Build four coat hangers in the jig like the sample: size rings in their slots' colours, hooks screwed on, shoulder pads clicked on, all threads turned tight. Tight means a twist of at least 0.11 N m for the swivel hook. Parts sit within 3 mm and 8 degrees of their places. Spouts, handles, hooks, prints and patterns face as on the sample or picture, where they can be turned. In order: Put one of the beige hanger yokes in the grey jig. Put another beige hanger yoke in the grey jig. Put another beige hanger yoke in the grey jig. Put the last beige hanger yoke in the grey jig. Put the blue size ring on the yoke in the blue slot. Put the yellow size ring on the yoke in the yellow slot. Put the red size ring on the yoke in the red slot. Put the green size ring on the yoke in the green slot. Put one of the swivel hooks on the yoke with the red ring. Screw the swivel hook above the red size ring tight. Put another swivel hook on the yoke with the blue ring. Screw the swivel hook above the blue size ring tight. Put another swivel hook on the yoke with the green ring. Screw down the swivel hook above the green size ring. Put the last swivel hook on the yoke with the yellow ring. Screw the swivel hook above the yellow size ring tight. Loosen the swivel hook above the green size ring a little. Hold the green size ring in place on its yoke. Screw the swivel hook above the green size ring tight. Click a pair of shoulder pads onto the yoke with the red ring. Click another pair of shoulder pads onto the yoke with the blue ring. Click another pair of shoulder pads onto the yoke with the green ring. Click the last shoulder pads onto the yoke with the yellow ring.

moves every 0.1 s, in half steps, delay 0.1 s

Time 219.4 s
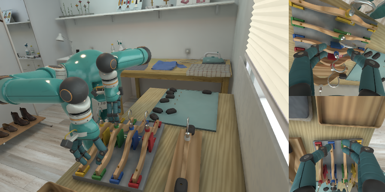C524 R452597354500600500404500528027t500478646i512521647m488522647e383545381 L464591412501599514508486599052t500536646i512466646m488466647e495542471

L497500507
L493500506
L491500505
L489500506
L488500508
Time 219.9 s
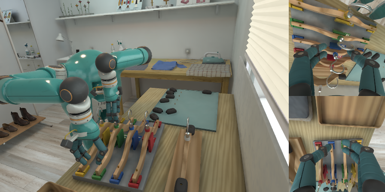C524 R452597354500600500404500528027t500478646i512521647m488522647e383545381 L463591413501599514508486599052t500536646i512466646m488466647e495542472

L486500507
L482500506
L477500504t500502500
L476500501
L479500498t500502500
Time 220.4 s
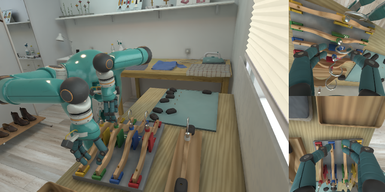C524 R452597354500600500404499528027t500478646i512521647m488522647e383545381 L460591415501599514508486599050t500534646i512466646m488466647e495541471

L483500495t500502500
L487500495
L492500494
L492500493
L494500493t500499500
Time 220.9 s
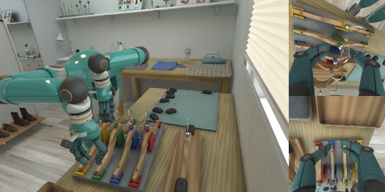C524 R452597354500600500404500528027t500478646i512521647m488522647e383545381 L456591414501599514508486599053t500537646i512466646m488466647e492541470

hold
Lt500498500
hold
Lt500498499
Lt500498499
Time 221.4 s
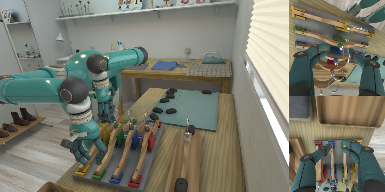C524 R452597354500600500404500528027t500478646i512521647m488522647e383545381 L455591413501599514508486599053t500536646i512466646m488466647e490541470

Lt500498499
Lt500498500
Lt500498500
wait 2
L500500504
L504502510t500500501i500504500m500505500
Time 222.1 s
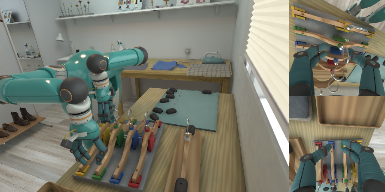C524 R452597354500600500404500528027t500478646i512521647m488522647e383545381 L455591413501599514508486599051t500535645i512466646m488466647e490542470

L508508518497502501500i500510500
L509514521493502501500t500501500i500505500m500505500
L512518518488500502500i500505500m500506500
L513524516487500501500i500504500m500506500
L514528514487500501500t500497500i500502500m500501500
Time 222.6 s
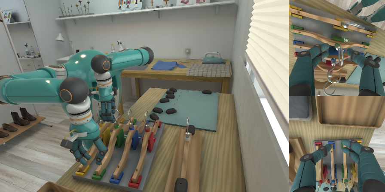C524 R452597354500600500404500528027t500478646i512521647m488522647e383545381 L457594417501600509509491599045t500535645i512473646m488472647e499543473

L511528511488500502500t500492499i500504499m500503499
L506528507493500501500t500495500i500501500m500502500
L501528503t500496500
L500526500t500496500
L500524500t500496500
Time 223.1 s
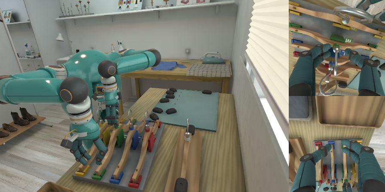C524 R452597354500600500404500528027t500478646i512521647m488522647e383545381 L460602419500600500509500600035t500529645i512477646m488476647e507547477

L500520500i500503499m500503499
L500514500498500499500i500500501m500500499
L500508500i500499500m500499500
hold
hold
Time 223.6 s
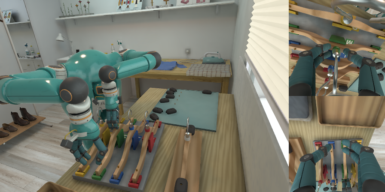C524 R452597354500600500404500528027t500478646i512521647m488522647e383545381 L460607419500600500509500600031t500525645i512477647m488477646e508549477

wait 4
L503500499t500496500i500504500m500505500
L505502498
Lt500496500i500504500m500505500
Lt500496500i500504500m500505500
Lt500496500i500504500m500505500
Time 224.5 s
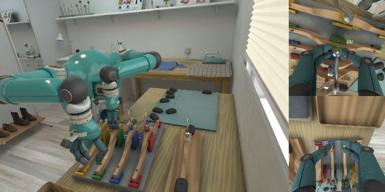C524 R452597354500600500404500528027t500478646i512521647m488522647e383545381 L460607419500600500509500600023t500521645i512480646m488481647e508550477

Lt500496500i500504500m500505500
Lt500496500i500504500m500505500
Lt500496500i500504500m500505500
Lt500501500i500504500m500501499
Lt500499500i500501500m500502499
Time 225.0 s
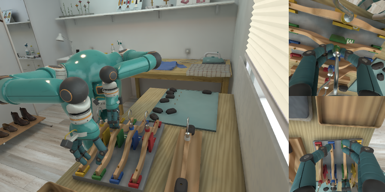C524 R452597354500600500404500528027t500478646i512521647m488522647e383545381 L460607419500600500509500600014t500516645i512485647m488487647e508550477

Lt500495498i500502499m500504498
Lt500491497i500504498m500506498
Lt500494498i500503499m500505499
Li500504499
hold
Lm500505498
hold
L500500500500496500500
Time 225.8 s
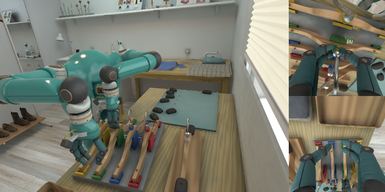C524 R452597354500600500404500528027t500478646i512521647m488522647e383545381 L460607419500600500509500600012t500516645i512486646m488488647e508550477

L500500500500490500500
L500500500500484500500
L500500500500480500500
L500500500500480500500t500494497i500504498
L500500500500484500500
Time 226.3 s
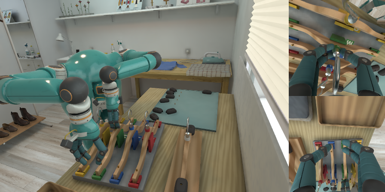C524 R452597354500600500404500528027t500478646i512521647m488522647e383545381 L460607419500600500498500600012t500516645i512486646m488488647e508549477

L500500500500490500500
Lt500494498
L500498500500498500500
hold
hold
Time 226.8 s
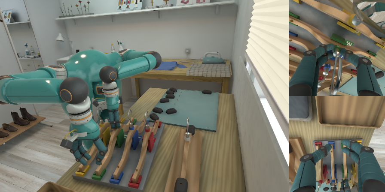C524 R452597354500600500404500528027t500478646i512521647m488522647e383545381 L460607419500600500489500599012t500516645i512486646m488488647e508549477

Lt500495499i500503499m500503499
Lt500498500i500501500m500501500
Lt500501500i500499500m500499500
Lt500502500i500498500m500498500
Lt500503500i500497500m500497500
Lt500504500i500496500m500496500
Lt500506500i500494500m500491500
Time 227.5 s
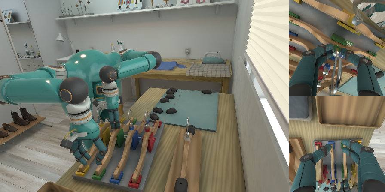C524 R452597354500600500404500528027t500478646i512521647m488522647e383545381 L460607419500600500489500599018t500519646i512483646m488485647e508549477

Lt500504500i500495500
hold
Lt500501500i500498500
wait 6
L500496500t500508500i500492500m500492500
L500488500t500511500i500489500m500489500
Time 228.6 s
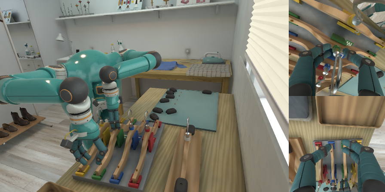C524 R452597354500600500404500528027t500478646i512521647m488522647e383545381 L460607419500600500489500599030t500524646i512477646m488477647e508549477

L500478500502500501500
L500472500506500500500
L499470497510500502500
L497468497514500502500
L498468495514500502500
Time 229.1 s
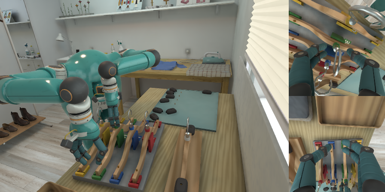C524 R452597354500600500404500528027t500478646i512521647m488522647e383544381 L460601419499600504489496599051t500535646i512467646m488466647e506546476

L499468493514500502500
L500470489
L501472487504500500500
L502480490
L501486492
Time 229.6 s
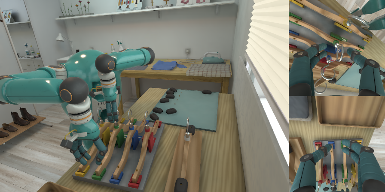C524 R452597354500600500404500528027t500478646i512521647m488522647e383545381 L460592417498599514489486598052t500535646i512466646m488466647e498542473

hold
L501498498
hold
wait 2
L504500500
L514500497
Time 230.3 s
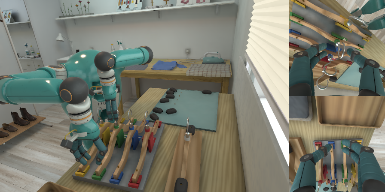C524 R452597354500600500404500528027t500478646i512521647m488522647e383545381 L460590416498599514489486598052t500535646i512466646m488466647e497541472

L523500492498500499500
L526500485
L520502478
L513504473
L504506469
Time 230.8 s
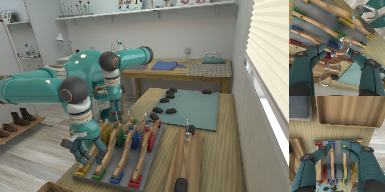C524 R452597354500600500404500528027t500478646i512521647m488522647e383545381 L465590413498599513489486598052t500535646i512466646m488466647e497542472

L495504470500500500500
L485502474
L479502483
L478502491
L478500495t500498499
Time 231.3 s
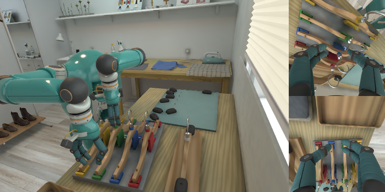C524 R452597354500600500404500528027t500478646i512521647m488522647e383545381 L464591406498599514489486598054t500537646i512466646m488466647e487543468

L478500500t500497499
L480500502
L479500504t500499500
L479500504
Lt500502501
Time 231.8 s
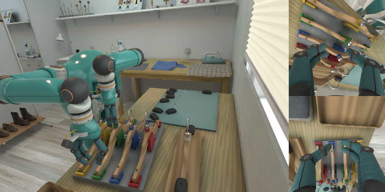C524 R452597354499600500404499528027t500478646i512521647m488522647e383545381 L461591406499599514490486599049t500532645i512466646m488466647e485542468

Lt500503501
Lt500504501
Lt500505501
Lt500506501
Lt500506501
L484500502t500506501
L491500501500500500500t500507501
L499500502
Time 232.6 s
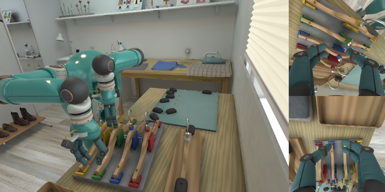C524 R452597354499600500404499528027t500478646i512521647m488522647e383545381 L461591405498599514490486599050t500533646i512466646m488466647e485542468

L504500502t500507500
L506498502
L507494503
L510490502
L511482500498498499500t500499500
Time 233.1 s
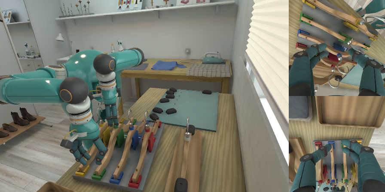C524 R452597354500600500404500528027t500478646i512521647m488522647e382545381 L462590406498599514490486599056t500539646i512466646m488466647e485542468

L509470499496498500500t500496500
L506456500492498499500
L501446503487500499500t500497500
L499444502486500498500
L499448502487500499500
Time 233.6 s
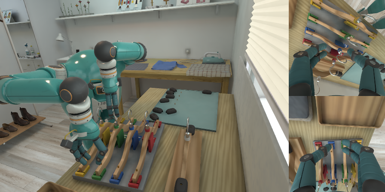C524 R452597354500600500404500528027t500478646i512521647m488522647e383545381 L464579406499600506489494599053t500536646i512466646m488466647e489537470

L500462500492500499500
L500476500494500500500
L502490501
L502496501
hold
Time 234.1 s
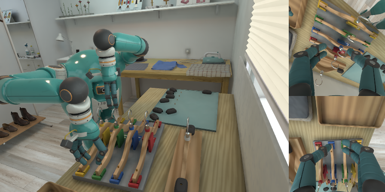C524 R452597354500600500404500528027t500478646i512521647m488522647e383545381 L464572406500600499489501599053t500536646i512466646m488466647e492531473

hold
hold
B498504505
B496512513
B493520522
B490525529
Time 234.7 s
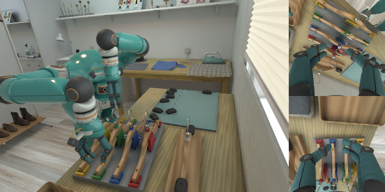C524 R457597357500600501403500525027t500478646i512521647m488522647e386545383 L468572410500600500487500599052t500536646i512466646m488466647e493531476

R502498505500500500500 B488529534
B488530535
B489528533
B491524529
B493519522
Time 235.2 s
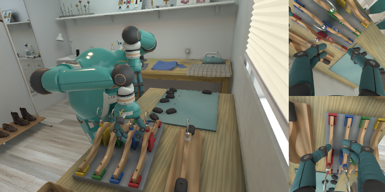C524 R483596381500600500401500513027t500478646i512521647m488522647e408545396 L487572434500600499474501597052t500536646i512466646m488466647e504531502

B496511513
hold
R499502494
hold
hold
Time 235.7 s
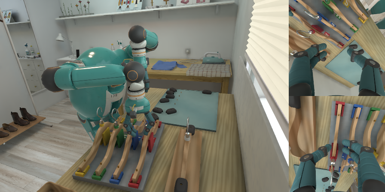C524 R489597387500600500400500510027t500478646i512521647m488522647e416545401 L491572440500600500471500596052t500536646i512466646m488466647e507531512

hold
hold
hold
R501496503500498500500t500499500i500501500 L506504506500496500500
R502488511t500491500i500509500m500509500 L515508517500492500500
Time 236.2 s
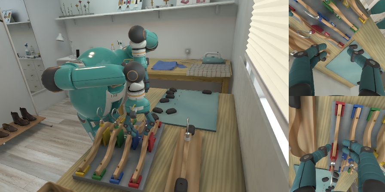C524 R489597387500600500400500510027t500478646i512521647m488522647e416545401 L492572440500600500471500596052t500536646i512466646m488466647e506531512

R505476522500496500500t500487500i500512500m500512500 L530512531500488500500
R507468530500492500500 L543518544500482500500
R509458541500488500500 L554524556500476500500
R511452553500486500500 L561530568500472500500
R514452559500486500500 L564530575500470500500
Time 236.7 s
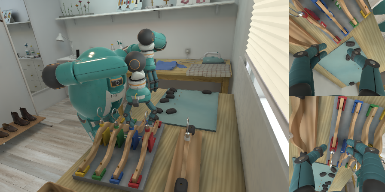C524 R491588395500600500400500502051t500465646i512533647m488533647e417542402 L502577452500600499455501589052t500536646i512466646m488466647e520534521

R514462564501484503500 L564532577499468502500
R511478567501482503500 L562532578499468502500
R513492568502482501500 L558532580500468500500
R514508571500482500500 L555532581501468498500
R513522572500482500500 L552532581500468500500
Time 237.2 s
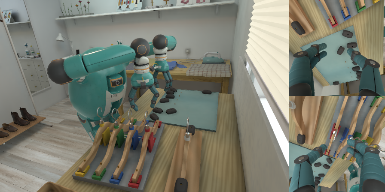C524 R494581413499600500401499486052t500465646i512533647m488534647e422538404 L519586474501600498430502572052t500536646i512466646m488466647e537539543

R514532574502482501500 L549530582500468500500e529506588
R516536575502482501500 L548532584500468500500
R513536575500480500500 L544532586500468500500
R513536575500480500500e537510512 L542532587500468500500
R515536576502480501500e542510516 L540530585501468498500
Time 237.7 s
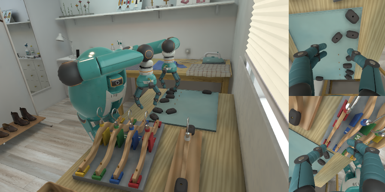C524 R498590434498600499405498468052t500465646i512533647m488534647e429541406 L532595497502600498412502547052t500536646i512466646m488466647e545542568

R515538576502482501500e544514517 L536532588501468498500
R513538575500482500500e545514519 L534532591500468500500
R513536575500480500500 L531532592500468500500
R514536574500480500500 L527532591500468500500
R514538574502480501500 L524534592502468501500
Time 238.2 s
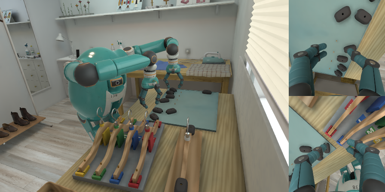C524 R502601455498600499413497451052t500465646i512533647m488534647e442545411 L542604522503600499402503517052t500536646i512466646m488466647e544545594

R515536576500482500500 L523532593502468501500
R515536576500482500500 L519532596501468498500
R513538575500480500500 L516532596501468498500
R513538575500480500500 L515532598500470500500
R514536574500482500500 L511532597500470500500
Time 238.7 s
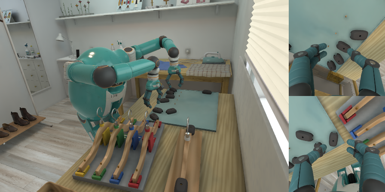C524 R507611475497600498423496436052t500465646i512533647m488534647e456551421 L547613548503600500401503487052t500536646i512466646m488466647e535544618

R514536574500482500500 L508532598501468498500
R514536574500482500500 L505530599501468498500
R513532568500482500500 L506528594500470500500
R511528557501484498500 L503526583500474500500
R508522543501488498500 L501522568500480500500
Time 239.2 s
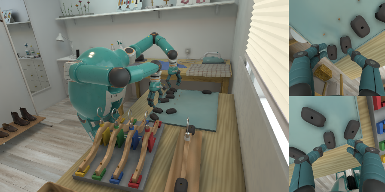C524 R511621495497600496436496424052t500465646i512533647m488534647e468557435 L549621574503600501409503458052t500536646i512466646m488466647e518537636

R505516529500492500500 L498514547500486500500
R504508519500496500500 L498508529501492498500
R502504508 L500504514503496499500
L501502503
hold
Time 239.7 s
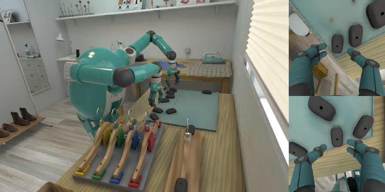C524 R512624501498600496440496420052t500465646i512533647m488534647e472559441 L549624584504600502414504450052t500536646i512466646m488466647e511533640

R500500500
hold
hold
L500500500
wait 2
R505502496t500504499i500497499m500497499 L501506503t500496499i500502500m500503499
R508508491502498501500t500512497i500490498m500490498 L500514504t500485496i500511498m500512497
R508522491t500505499i500496499m500496499 L500526507497500501500t500495499i500504499m500504499
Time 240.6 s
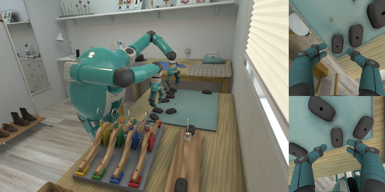C524 R512624500498600497440496420048t500467645i512532647m488532647e472559441 L549625584504600502414504450049t500533645i512467646m488468646e512534640

R505534492500498500500t500499501i500501501m500501501 L500534507t500485497i500513498m500513498
R502538497i500504501 L500536504t500506502i500496501m500496501
R502534501 L500532500
R502520501i500501500m500501500 L502520501
R500510500t500505500i500495500m500495500 L500510500t500496501i500504501m500503501
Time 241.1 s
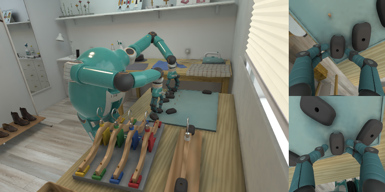C524 R513633499497600497441496419045t500469646i512531647m488531647e472564441 L549634585503600501414503450042t500530645i512471646m488471646e514536639

R498506499m500494500 L500504500t500495500i500504500m500504500
R498506499t500505500i500495500m500494500 L500504500t500495500i500505500m500504500
Rt500505500i500495500m500494500 Lt500499500i500501500m500500501
Rt500507498i500495499m500494498 Lt500484495i500512497m500511497
Rt500523491i500483495m500483494 Lt500470487i500523492m500523492
Rt500536482i500473489m500472488 L500502500t500461479i500531487m500531487
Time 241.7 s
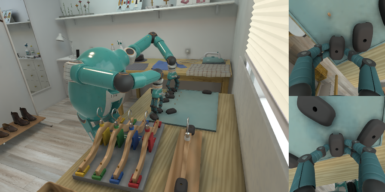C524 R513634499498600497441496419035t500474646i512526647m488525647e472565441 L549635585503600501414503449034t500525645i512474646m488474646e515536638

Rt500539479i500469487m500469487
Ri500469487m500468487 Li500531487m500531487
hold
hold
R502492501 L500494500
R500484500 L500488500
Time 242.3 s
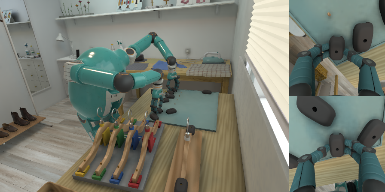C524 R513634499497600497441496420032t500476645i512525646m488525646e472565441 L549635585503600501414503449032t500524644i512475646m488475646e515536638

R499470494500502500500 L499478497500498500500
R497460486500504500500 L501470491500494500500
R495450468500508500500 L501466477500490500500
R491444451500512500500e476460460 L499468461500484500500
R486442434499518502500 L496474440500474500500
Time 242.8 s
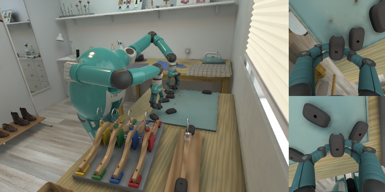C524 R512624494498600497437496422032t500476645i512525646m488525646e470560437 L549627582503600502417504445032t500524644i512475646m488475646e514535639

R483444420499520502500 L493482426500466500500
R483446413500522500500 L493488415500462500500
R482444410500524500500 L491490406500458500500e564530441
R483446413499524502500 L490492405500456500500
R483446413499522502500 L488492404498456499500
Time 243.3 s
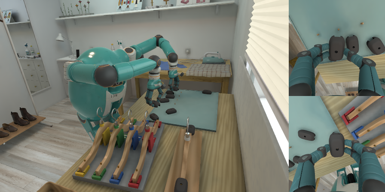C524 R507608472497600498422497437032t500476645i512525646m488525646e457550422 L547623560503600503440504420032t500524644i512475646m488475646e527542629

R482446414500522500500 L487496406497454501500
R480446413499524502500 L484494406497454501500
R481446412499524502500 L482494407500456500500
R482446410500522500500 L480494406500456500500e538516412
R482446410500522500500 L479494408499456502500e530510410
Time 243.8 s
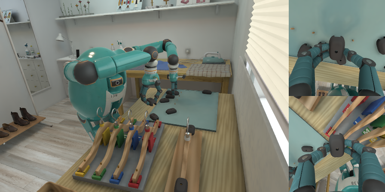C524 R502593448496600499410496456032t500476645i512525646m488525646e441543411 L543621534501600504478504402032t500524644i512475646m488475646e541550608

R482444410497524501500 L476494408497454501500
R482446410497524501500e457470489 L475496410498454499500
R482450410499524502500 L473494409500456500500
R480462409500524500500 L470494409500456500500
R482474407500524500500 L469494411498456499500
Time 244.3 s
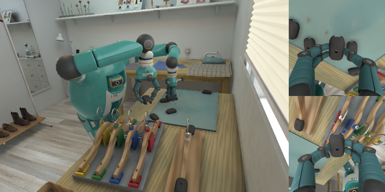C524 R497578423496600500403496477032t500476645i512525646m488525646e429536407 L536620509499600504521504402032t500524644i512475646m488475646e547553582

R481486404497526501500 L468494410497456501500
R480498406497526501500 L467494412499456502500
R480516409500524500500 L464494412500456500500e481498412
R482534414500522500500 L461492413498456499500e477494414
R483552423497520501500 L462494416497458501500e472498418
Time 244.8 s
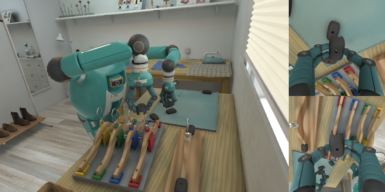C524 R491578397496600501400496501032t500476645i512525646m488525646e421537404 L526618484498600503559504419032t500524644i512475646m488475646e545555557

R484570433497518501500 L459498419499458502500
R487576439498516499500 L459492419498458499500
R486588441500516500500 L457496422500458500500
R488588442500516500500 L459496423500460500500
R488586445500516500500 L460500429497464501500
